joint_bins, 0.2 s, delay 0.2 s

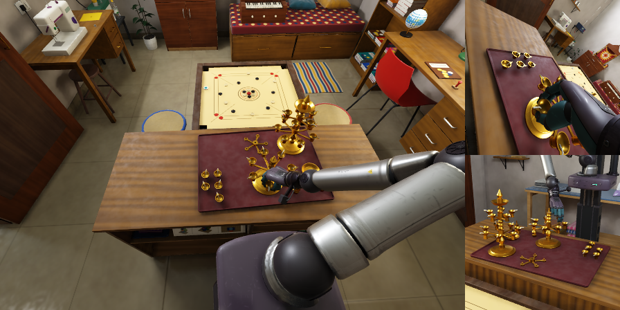R joints 71 65 41 127 143 7 127, 396 -51 918, 5 5 -100, 78 63 7, 12, tips 15 35 123, 23 63 125, 6 62 124, -10 42 56, -22 42 51. Torso joints 835. Base. Head -6 54. Camera 14 145 1711, 58 -6 -81, -10 -100 0

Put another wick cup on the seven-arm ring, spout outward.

128 129 127 127 127 129 128 0 128 128 128 128 128 128 128 128 128 128 128 128 128 128 128 128 128 128 128 128 128
